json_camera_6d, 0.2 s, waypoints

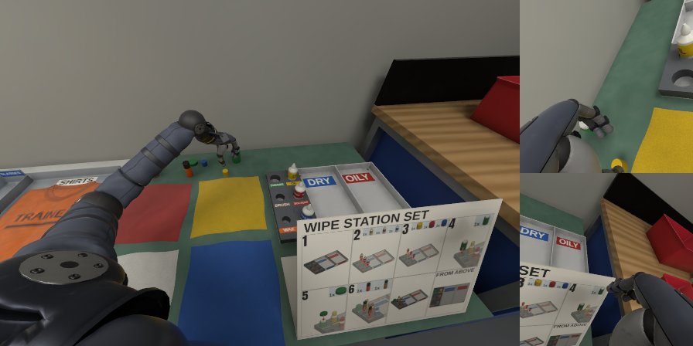R 403 91 241, 0 72 69, 41 -63 66, 96, tips 15 -12 123, 21 106 124, 4 106 125, -13 107 122, -28 104 102. L -119 -53 717, 0 73 69, -54 58 -61, 44, tips 15 -18 124, 24 -76 125, 7 -76 125, -10 -40 66, -21 -40 59. Base. Head 24 44. Camera 565, 0 -72 -69
{"right": {"position": [0.403, 0.091, 0.241], "rotation": [-0.913, -0.282, 0.293, 0.407, -0.633, 0.658], "gripper": 0.096, "thumb": [0.015, -0.012, 0.123], "index": [0.021, 0.106, 0.124], "middle": [0.004, 0.106, 0.125], "ring": [-0.013, 0.107, 0.122], "little": [-0.028, 0.104, 0.102]}, "left": {"position": [-0.119, -0.053, 0.717], "rotation": [0.840, 0.370, -0.396, -0.542, 0.579, -0.608], "gripper": 0.044, "thumb": [0.015, -0.018, 0.124], "index": [0.024, -0.076, 0.125], "middle": [0.007, -0.076, 0.125], "ring": [-0.010, -0.040, 0.066], "little": [-0.021, -0.040, 0.059]}, "base": [0.000, 0.000, 0.000], "head": [0.419, 0.767]}

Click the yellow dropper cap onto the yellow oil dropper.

{"right": {"position": [0.403, 0.091, 0.241], "rotation": [-0.913, -0.282, 0.293, 0.407, -0.634, 0.658], "gripper": 0.096, "thumb": [0.015, -0.012, 0.123], "index": [0.021, 0.106, 0.124], "middle": [0.004, 0.106, 0.125], "ring": [-0.013, 0.107, 0.122], "little": [-0.028, 0.104, 0.102]}, "left": {"position": [-0.137, -0.052, 0.740], "rotation": [0.886, 0.325, -0.331, -0.464, 0.614, -0.639], "gripper": 0.044, "thumb": [0.015, -0.017, 0.124], "index": [0.024, -0.077, 0.125], "middle": [0.007, -0.077, 0.125], "ring": [-0.010, -0.041, 0.066], "little": [-0.021, -0.039, 0.059]}, "base": [0.000, 0.000, 0.000], "head": [0.417, 0.767]}
